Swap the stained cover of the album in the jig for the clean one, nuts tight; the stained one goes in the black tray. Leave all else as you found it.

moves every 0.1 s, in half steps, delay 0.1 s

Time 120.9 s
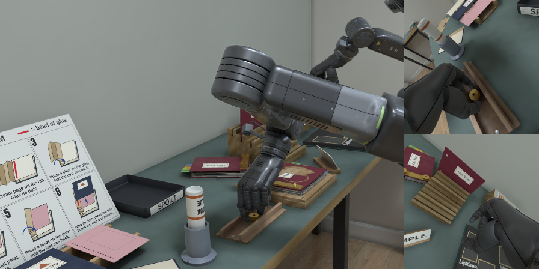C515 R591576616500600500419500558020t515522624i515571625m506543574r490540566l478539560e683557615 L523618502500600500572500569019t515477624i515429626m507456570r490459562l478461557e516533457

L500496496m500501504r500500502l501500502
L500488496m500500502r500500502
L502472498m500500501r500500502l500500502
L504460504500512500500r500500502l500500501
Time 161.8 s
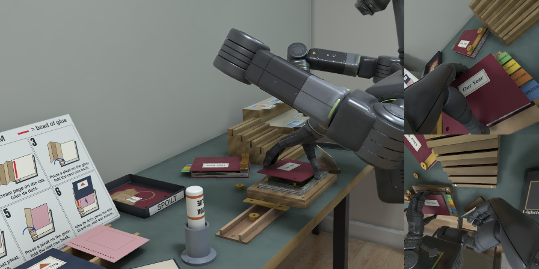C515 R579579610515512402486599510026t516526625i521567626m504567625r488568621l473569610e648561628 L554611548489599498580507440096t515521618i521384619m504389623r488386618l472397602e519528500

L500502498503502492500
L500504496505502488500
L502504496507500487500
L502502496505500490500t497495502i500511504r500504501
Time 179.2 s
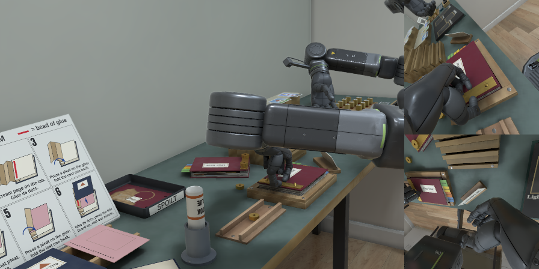C515 R592579600515512402486599510026t516526625i521567626m504567625r488568621l473569610e662560619 L544615533503600497442499418008t517470607i518438609m506455563r490457556l478459551e511548442

Lt500502500i500498500
Lt500503500i500497500
Lt500505500i500494499m500501502r500501502l500501501
Lt499506499i499491499m500501506r500502504l500501503
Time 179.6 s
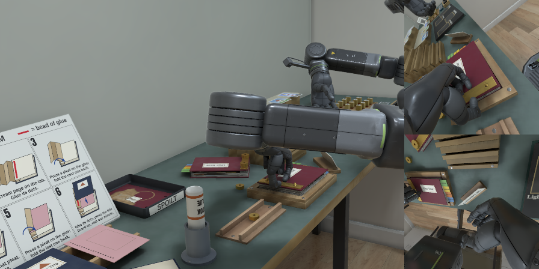C515 R592579600515512402486599510026t516526625i521567626m504567625r488568621l473569610e662560619 L544615533503600497442499418013t517474607i518435608m506456563r490457556l478459551e511548442

Lm500502507r500501503
Li499497500m500500506r500501506l501501505
Lm500499505
Lr500501505l500500503
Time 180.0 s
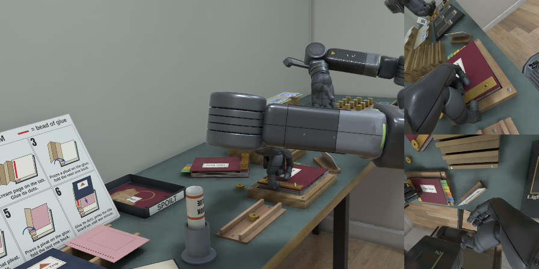C515 R592579600515512402486599510026t516526625i521567626m504567625r488568621l473569610e662560619 L544615533503600497442499418021t517478606i517428608m506457572r490459563l479461557e511548442

L500496498m500500502r500500502l500500502
L500484498m500500501r500500502
L500466498500498500500
L496460502502488502500l501500501
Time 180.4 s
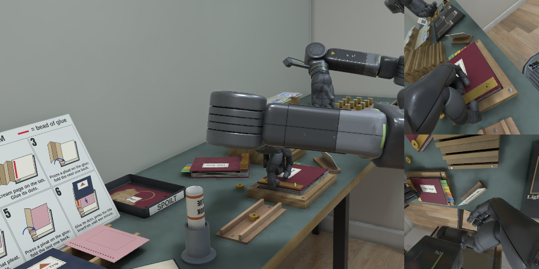C515 R592579600515512402486599510026t516526625i521567626m504567625r488568621l473569610e662560619 L544611533503600497443499418021t517478606i517428608m506456574r490460566l478461559e512547442

L488462507502476502500
L485470511502468502500
L483478513502464504500e510460499
L487484509502470504500e510464499
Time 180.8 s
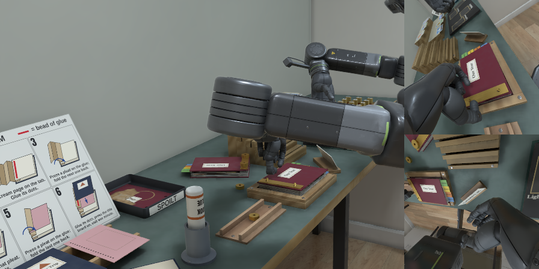C515 R592579600515512402486599510026t516526625i521567626m504567625r488568621l473569610e662560619 L541605536501600499462500407021t517478606i517428608m506456574r490460566l479461559e513539440

L490486507502478504500e508472499
L494494502502488502500e506482504
L498496500500496500500
L500496498500498500500
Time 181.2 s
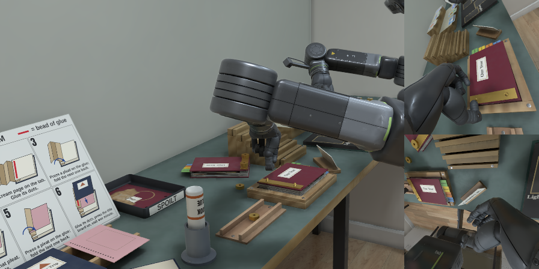C515 R592579600515512402486599510026t516526625i521567626m504567625r488568621l473569610e662561619 L539604537500600500472500404021t517478606i517428608m506456574r490460566l479461559e515535441

hold
hold
hold
Lt501500502i500499503
Lt501506510i498491511
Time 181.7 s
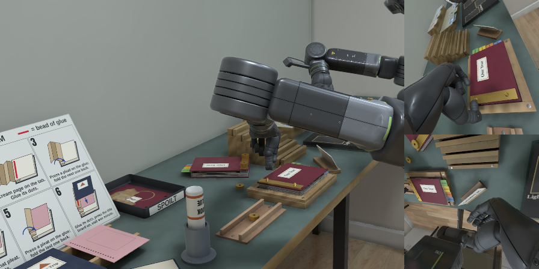C515 R592579600515512402486599510026t516526625i521567626m504567625r488568621l473569610e662561619 L539603537500600500473500404021t517478606i517428609m506456574r490460566l479461559e515535441

Lt503518517i498479516
Lt499528514i499472511
Lt500525506i501479503
Lt498516500i501490499
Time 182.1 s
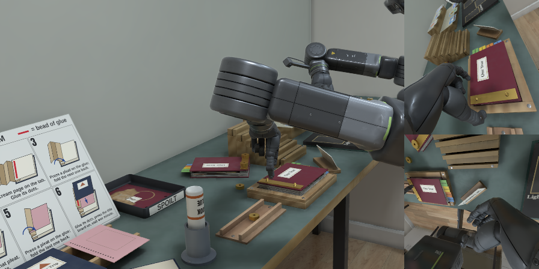C515 R592579600515512402486599510026t516526625i521567626m504567625r488568621l473569610e662561619 L539603537500600500473500404063t517505624i515398624m506456574r490460566l479461559e515535441

Lt498507499
hold
Li500499500
hold
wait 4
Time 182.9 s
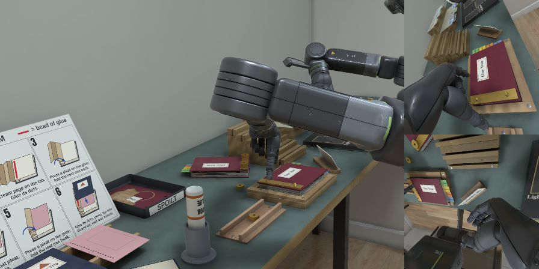C515 R592579600515512402486599510026t516526625i521567626m504567625r488568621l473569610e662561619 L539603537500600500473500404072t516512623i515394624m506456574r490460566l479461559e515535441

hold
L496498500500488500500t500499501i500507502
L492498505500472500500t500493501i500513502
L489498509500454500500t500488501i500516501
L483498511500440500500t500486501i500512500e509474519
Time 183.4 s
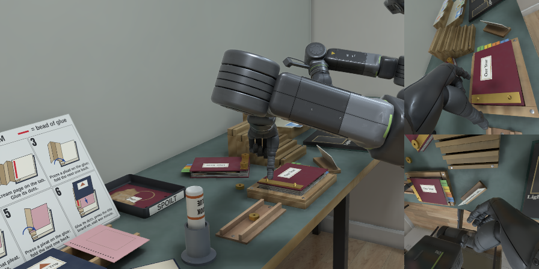C515 R592579600515512402486599510026t516526625i521567626m504567625r488568621l473569610e662561619 L537604539500600500492500400059t516506624i515408626m506456574r490460566l479461559e517530442

L481498513500432500500i500511500e504488526
L481498513500430500500i500512500e503492536
L481498515500430500500t499497499i500512500e505488546
L481496515502430500500t499491500i500510500e510486553
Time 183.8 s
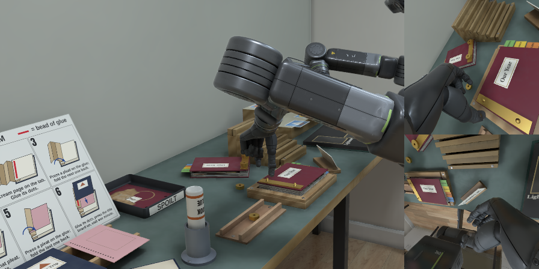C515 R592579600515512402486599510026t516526625i521567626m504567625r488568621l473569610e662560619 L533604542500600499542499409041t515496625i515423626m506456574r490460566l479461559e518527450

L481496515502430500500t500489500i500505500e512486559
L481496513500430502500t500491500i500503500e515486563
L481498513500432500500t500491500e519490569
L481500513500432500500t500498499i500505499e521492569
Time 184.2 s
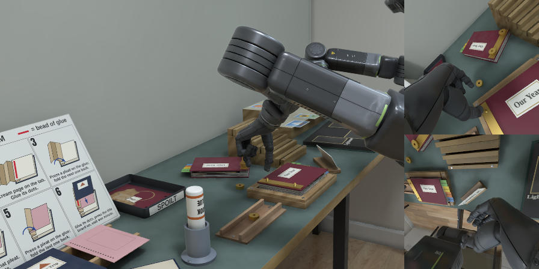C515 R592579600515512402486599510026t516526625i521567626m504567625r488568621l473569610e662561619 L529603546500600500582500442026t515484625i515428626m506456574r490460566l479461559e521524463

L481498513500432500500t501485497i502518496m500500498r500500498l500500499e523496570
L483498513500432500500t500496500i500499500m500500501r500501500l500501500e525498568
L483498513500432500500t500492499i500503499m500501500r500500499
L481498513500432500500t500503501i499491502m500500501r500500501l500500501
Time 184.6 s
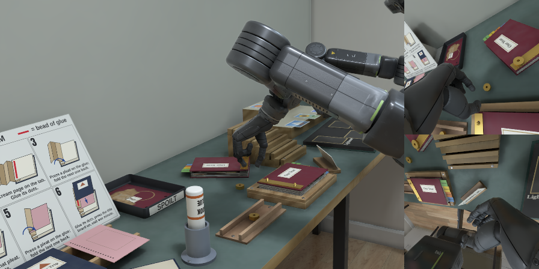C515 R592579600515512402486599510026t516526625i521567626m504567625r488568621l473569610e662561619 L525603549500600500600500491014t515475624i516435624m506457574r490460565l479461559e526524477

L481498513500432500500t500502501
L483500513500432502500
L483506513500432502500e524526558
L485512511500436500500e524528554
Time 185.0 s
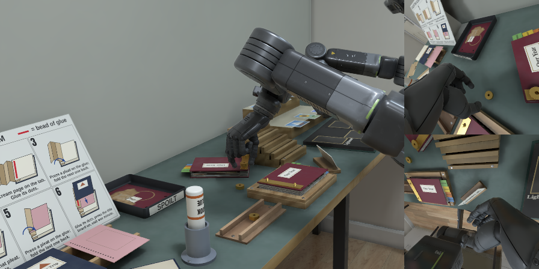C515 R592579600515512402486599510026t516526625i521567626m504567625r488568621l473569610e662561619 L521604552500600500594500535019t515477625i516430626m506456574r490460566l479461560e530528487

L490526507500450500500e513536543
L494538500500466500500e500550530
L498542498500476500500e491556519
L498534498500482500500e493550515
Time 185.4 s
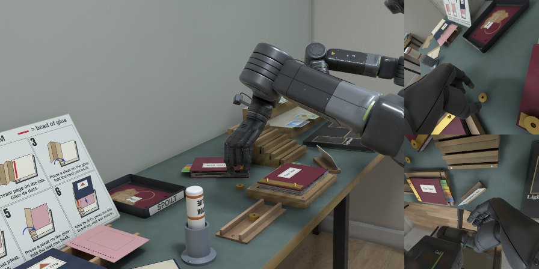C515 R592578600515512402486598510026t516526625i521567626m504567625r488568621l473569610e662560619 L519611554500600500575500567019t515477625i516430626m506456574r490460566l479461560e532538496

L502522496500490500500e495534508
hold
hold
hold
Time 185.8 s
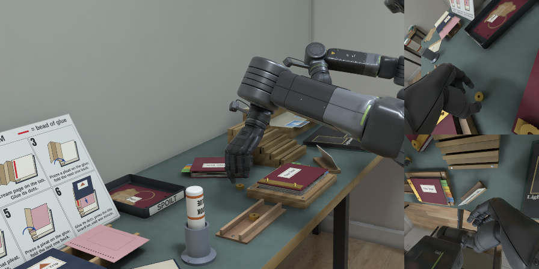C515 R592579600515512402486599510026t516526625i521567626m504567625r488568621l473569610e662560619 L519614554500600500571500570019t515477625i516430626m506456574r490460566l479461560e531542497

L500498498
hold
L500498498
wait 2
L500510496
L502522496
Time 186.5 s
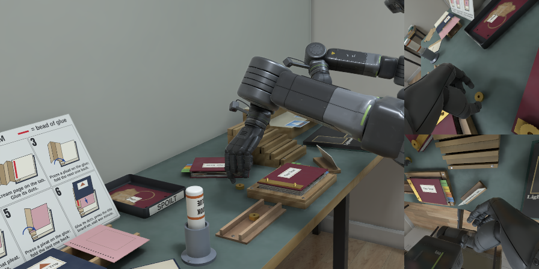C515 R592579600515512402486599510026t516526625i521567626m504567625r488568621l473569610e662560619 L519614554500600500572500570019t515477625i516430626m506456574r490460566l479461560e531542497

L502526496
L500520498
L500510498
hold
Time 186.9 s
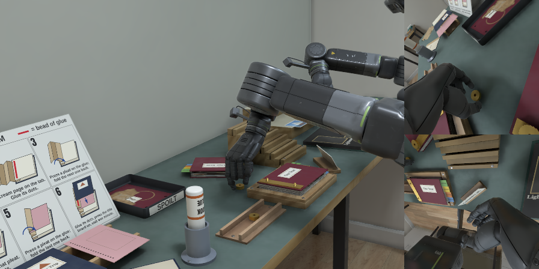C515 R592579600515512402486599510026t516526625i521567626m504567625r488568621l473569610e662560619 L519620554500600500572500570019t515477625i516430626m506456574r490460566l479461560e531546498

hold
Lt500493500i500506500
hold
Lt500493500i500506500
Lt500497499i500503499
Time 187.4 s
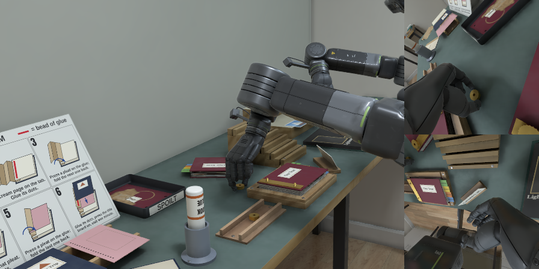C515 R592579600515512402486599510026t516526625i521567626m504567625r488568621l473569610e662560619 L519620554500600500572500570011t515472625i516434626m506456574r490460566l479461560e531546498

Lt500493498i500508498m500500499r500500499l500500499
Lt501488496i502513496m500500497r500500497l501500497
Lt501486496i502515496
Lt501486496m500500497r500500497l501499497
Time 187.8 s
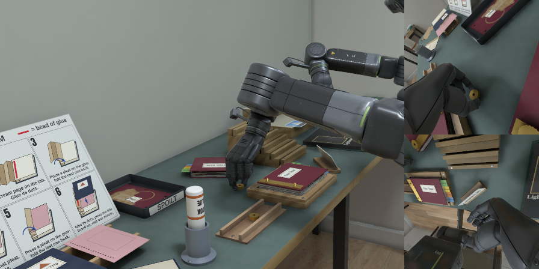C515 R592579600515512402486599510026t516526625i521567626m504567625r488568621l473569610e662560619 L519620554500600500572500570009t515470624i516436625m506456572r490460564l479461558e531546498

Li502515495m500500497r500500497
Lt501490497i502510497m500500497r500500497l500500498
Lt501494498i501506498m500500497r500500497l500500498
Lm500500497l500500498
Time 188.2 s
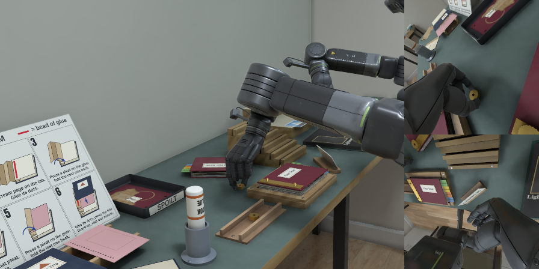C515 R592579600515512402486599510026t516526625i521567626m504567625r488568621l473569610e662560619 L519620554500600500572500570009t515470624i516437625m507456568r490460561l479460555e531546498

Lm500500497r500499498l500499498
L502494498t500493499
L502484498
L502464498r499498499
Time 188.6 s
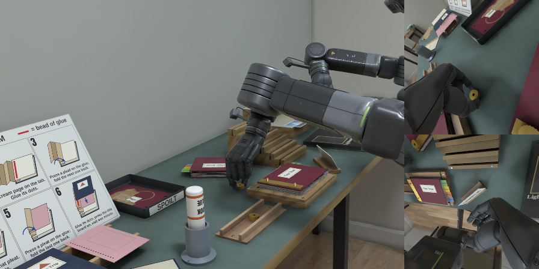C515 R592579600515512402486599510026t516526625i521567626m504567625r488568621l473569610e662560619 L519619554500600500572500570010t515471624i516436625m507456565r490459558l479459553e531545498

L500440496
L513430485500502500500
L536434467500506500500e498448472
L559452452500508500500t501491498i501508498m500499500e496450468
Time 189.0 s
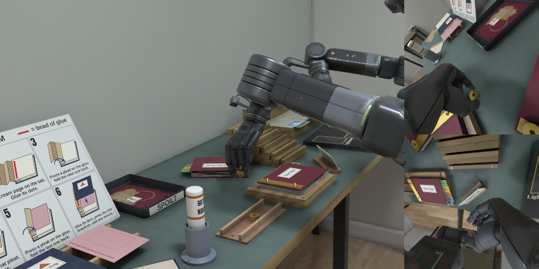C515 R592579600515512402486599510026t516526625i521567626m504567625r488568621l473569610e662560619 L521607552500600500573500569010t515471625i516436625m507456565r490458558l479459553e530536493

L572478441500508500500t501490497i501509498m500499499r500500499l500499499e494464466
L578494436500510500500t501488497i501511497m500499498e500464474
L579498434500512500500t502487496i502512496r500499499e509458479
L577502434500510498500t501487496i502514496r500499499l500500499e509466483
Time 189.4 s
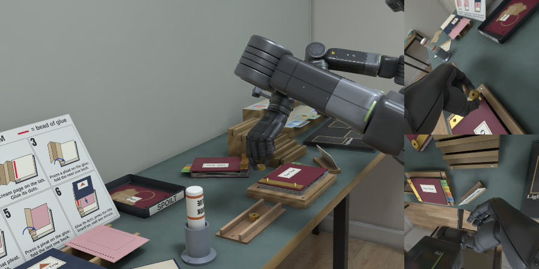C515 R592579600515512402486599510026t516526625i521567626m504567625r488568621l473569610e662561619 L537603539499600501578500563009t515470624i515436625m507455564r490458557l478458552e530527487

L576498438500508498500t501486496i502514496e507476489
L562506449498508498500e506486498
L536516469e503504508
L515518485t501488497i502512497e498508506
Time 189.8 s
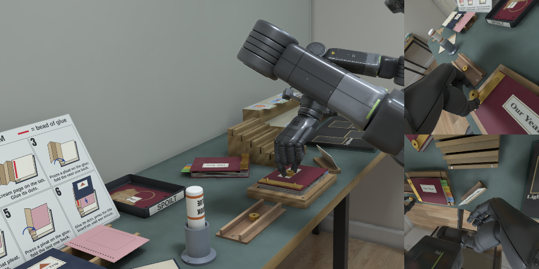C515 R592578600515512402486598510026t516526625i521567626m504567625r488568621l473569610e662560619 L551604528499600500582500558009t515470624i515436625m507455563r490457556l478458551e531524486

L506510494t501493498i501508498e500506506
Lt501494499i501507498
Lm500500501r500501501l501500501
hold
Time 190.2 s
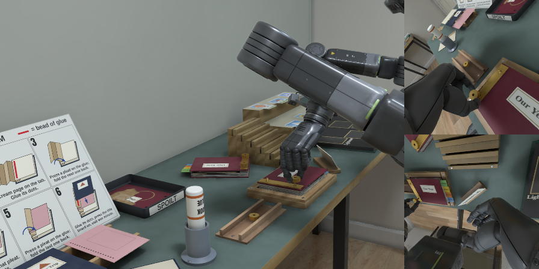C515 R592579600515512402486599510026t516526625i521567626m504567625r488568621l473569610e662560619 L552606527500600500581500558010t515471624i515436625m507455563r490457556l478458551e531524486

L500498498i501506498m500501502
hold
L498500498
L498502500
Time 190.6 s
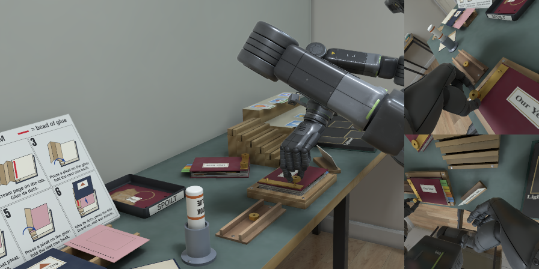C515 R592579600515512402486599510026t516526625i521567626m504567625r488568621l473569610e662560619 L552606527500600500581500558009t515471625i515436625m507456565r490458557l478458552e531525486

L498502500
L500502498
L500502498
L500502498
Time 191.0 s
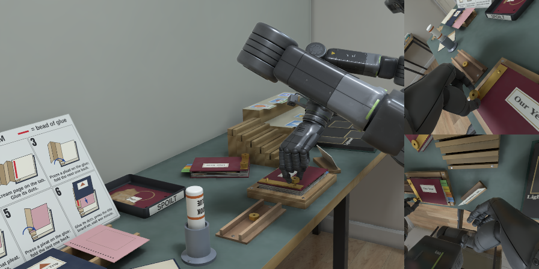C515 R592579600515512402486599510026t516526625i521567626m504567625r488568621l473569610e662560619 L551607527500600500581500558009t515470625i515436625m507456565r490458557l478458552e531525487

L500502498
L500504498
L500504498
L500502498
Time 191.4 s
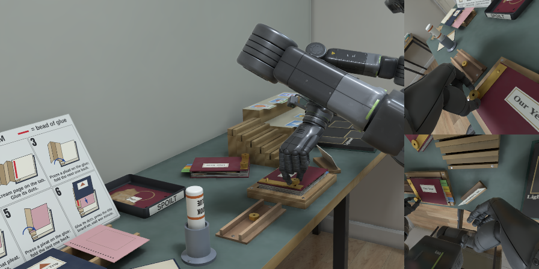C515 R592579600515512402486599510026t516526625i521567626m504567625r488568621l473569610e662560619 L551608527500600500581500558009t515471625i515436625m507456565r490458557l478458552e531526487

L502502498
hold
L500498498
Lt500493498i501507499
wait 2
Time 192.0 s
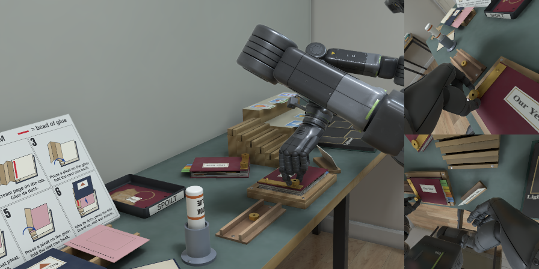C515 R592579600515512402486599510026t516526625i521567626m504567625r488568621l473569610e662560619 L551608528500600500581500558010t515470624i515436626m507455564r490458557l478458552e531526487

Lm500499499
hold
Li501506498
L502498496502504500500t500494499m500500501r500500501l500501501
L502498496502506500500t500495499i500505499m500501502
L500498496500512500500t500494499i500506499r500500501
L500498498500522500500t500492498i501507498
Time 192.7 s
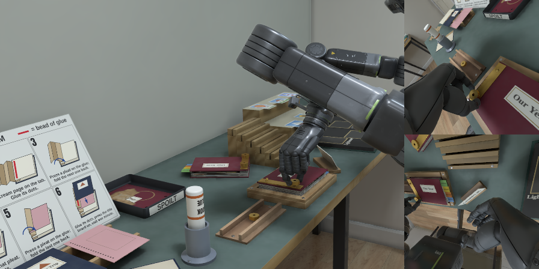C515 R592579600515512402486599510026t516526625i521567626m504567625r488568621l473569610e662560619 L551608527500600500583500555010t515471625i515436625m507456565r490458558l478459553e531526486

L502498498500542502500t500493498
L502500498500564502500i501505499
L502500498500586500500t500494498i501506499
L500498498500600500500t500492498i501508498e475488440
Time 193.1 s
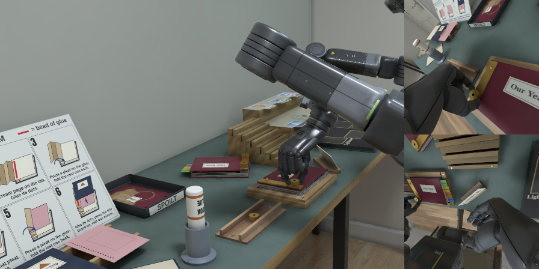C515 R592579600515512402486599510026t516526625i521567626m504567625r488568621l473569610e662560619 L551609528500600500598500520009t515470624i515436625m507456566r490458558l478459553e528524481

L500498498500604500500i501509498m500499499r500500499
L502498498500602500500t500490497i501510497m500499498r500499498l500499499e463504410
L502500496500604500500t501488497i502511497m500499498e462510395
L502498496500604500500t501487496i502512496m500500498l500499499
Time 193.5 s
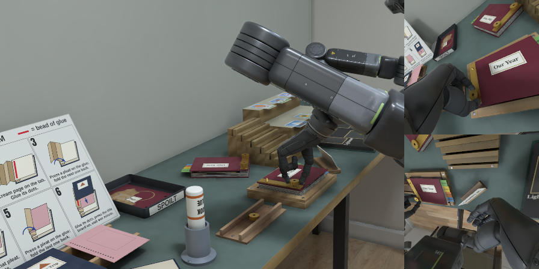C515 R592579600515512402486599510026t516526625i521567626m504567625r488568621l473569610e662560619 L552609528500600500584500446009t515470624i515436625m507455564r490457557l478459552e521524462

L502498496500604500500t501486496i502513496e476520385
L502500496502600500500t501485495i502515495r500500499
L500498498502582500500t501484495i502517495l501500499e499502432
L500500498500566498500i503517495e514476467
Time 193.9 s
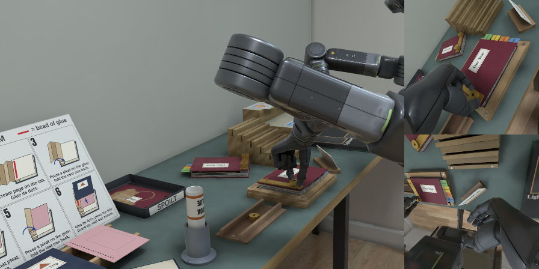C515 R592579600515512402486599510026t516526625i521567626m504567625r488568621l473569610e662560619 L552609527499600500524500403008t515469624i515436625m507455563r490457556l478458551e518527442

L500500498500558498500t501484495
L500498498500554500500t501488497i502512496
L498498498500550500500t501489497i501510497e498504494
L498498498500548500500t501493498i501507498e477548486
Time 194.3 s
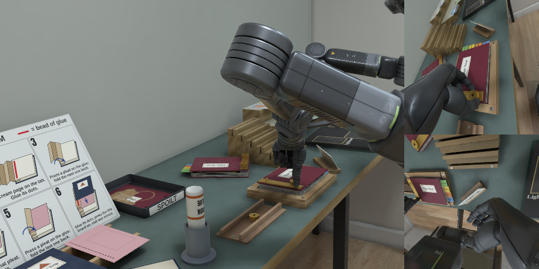C515 R592579600515512402486599510026t516526625i521567626m504567625r488568621l473569610e662560619 L552609527499600500481500402009t515470624i516437625m507455563r490457556l478458551e520523440

L500500498502546500500t500495499i501504499m500500501r500500501l500500501e466578480
L500500498502548500500t500494499m500500502r500501502l500501502e467588486
L502498498500560500500t500493499i501505499e468600498
L502498496500576502500t500491498i501507498e473598520
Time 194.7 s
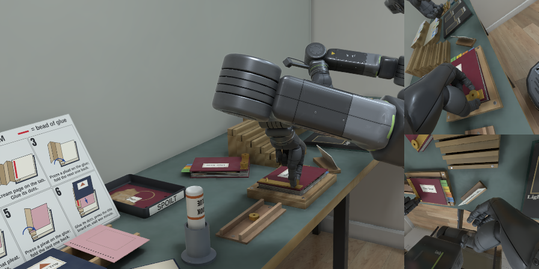C515 R592579600515512402486599510026t516526625i521567626m504567625r488568621l473569610e662560619 L552609527500600500448500415010t515471624i516436625m507455564r490458557l478459552e513541437

L500500496500590500500t500489497i501509497r500499499l501499499
L500500496500600500500i501510497m500500499
L500500498500604500500t500489497i501511497l500499499e496528585
L500500498500606502500t501486496i502515496
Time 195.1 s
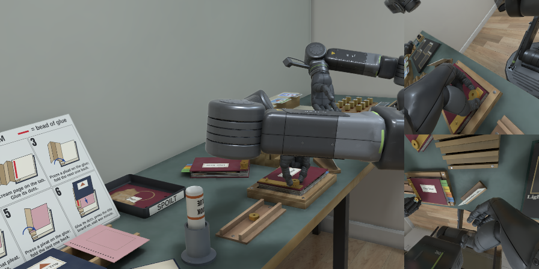C515 R592579600515512402486599510026t516526625i521567626m504567625r488568621l473569610e662560619 L552609527500600500406500467009t515470624i515436625m507455564r490457557l479458551e511553450

L500498498500606502500t501485496m500500499r499500499e509512594
L500500498500606502500t501486496i502514496e517502599
L500500498500606502500t501488497i502510497e523486593
L500500498500604502500t500491498i501507498
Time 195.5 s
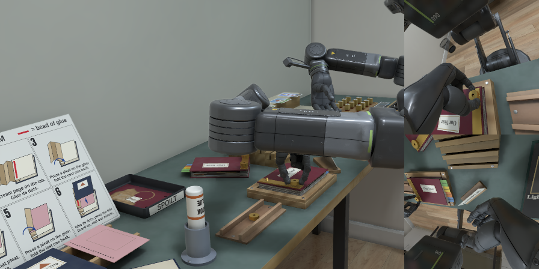C515 R592579600515512402486599510026t516526625i521567626m504567625r488568621l473569610e662560619 L551609527501600501410500544009t515470624i515437625m507455563r490457556l478458551e514554469

L500500498500606504500t500493498i501506498e532474580
L500500498500606504500t499494499i500504499m500500501r500500501l501501501e539440571
L500500498500600504500m500500503r500501502l501501502e536444555
L498500498498584504500t500492498i501507499
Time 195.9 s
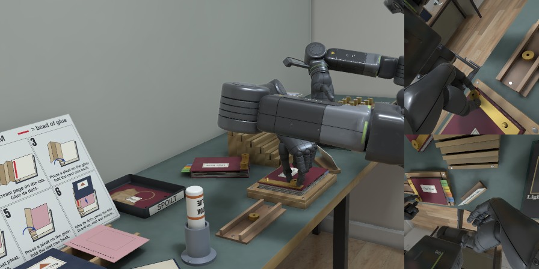C515 R592579600515512402486599510026t516526625i521567626m504567625r488568621l473569610e662561619 L551609527501600501468500595010t516471625i515437625m507455563r490457557l478459552e521546483

L498500496500564502500t499492498i501506499e516490525
L500500496500542502500t499494498i501505499
L500500496500526504500t498495499i500503499m499500501r500500501
Lt499495499i500502499m499501502r500501502l501501502
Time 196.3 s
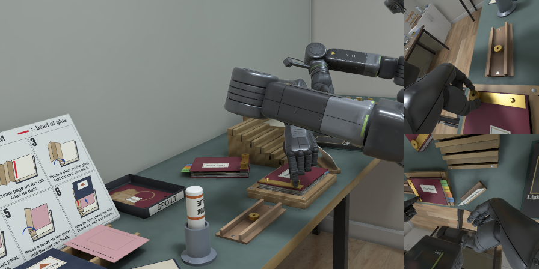C515 R592579600515512402486599510026t516526625i521567626m504567625r488568621l473569610e662560619 L551609527501600500509500600010t516471625i516437626m507455566r490458558l478459553e523545487

Lt499496499m500501503r500501503
Lt498495499l500501502
Lt499491498i501505499l500500501
Lt499494498i500504499
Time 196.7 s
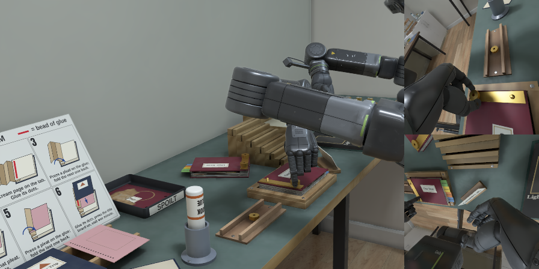C515 R592579600515512402486599510026t516526625i521567626m504567625r488568621l473569610e662560619 L551609527501600500512500599010t516472625i516436625m507457569r490459561l478460555e523545487

L500500496502498502500t500499500i500501500m500500499r500500499l501500499
L500500496502492502500t500501500i500499500
L498500496502486502500t500502500i500498500
L498500496500472502500t500502500i500497500
